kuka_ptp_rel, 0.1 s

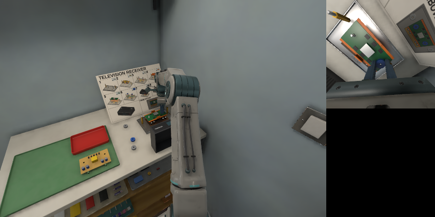R joints 30 47 14 69 -11 65 108, 642 -248 906, 0 -1 -100, 83 -56 1, 23. Torso joints 459. Base. Camera -1 107 1484, 69 -39 -61, -49 -87 0

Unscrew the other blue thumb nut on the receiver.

PTP_REL {A1 1.47, A2 0.38, A3 2.92, A4 0.06, A5 -2.34, A6 0.28, A7 -10.71}
GRIP(19.6)
